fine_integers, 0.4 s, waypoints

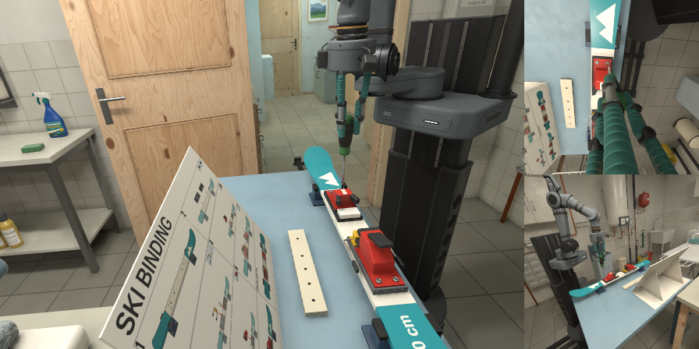R 410 29 241, -1 -1 -100, -97 -26 1, 31. Base. Camera 960 476 471, -49 -75 -45, -81 58 -7
41020,2906,24110,24866,-19023,-65,3107,0,0,0

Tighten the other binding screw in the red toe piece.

40815,2897,24159,30847,-5915,-83,1574,-7,-13,-1
